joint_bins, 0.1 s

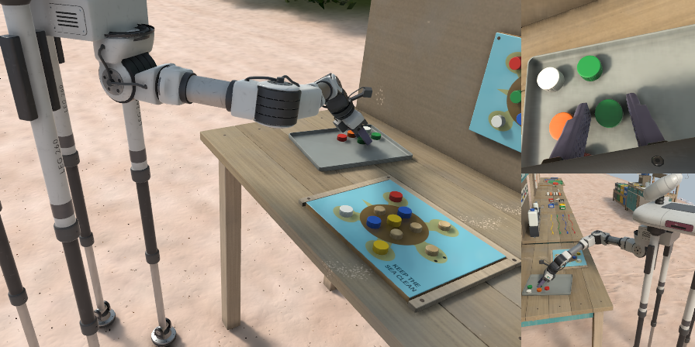R joints 6 89 -100 96 -128 56 63, 740 450 22, 48 43 -76, 67 -74 0, 42. Torso joints 640. Base. Camera 866 -817 570, -30 82 -49, 93 35 3

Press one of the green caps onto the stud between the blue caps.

128 128 128 128 128 128 128 5 128 128 128 128
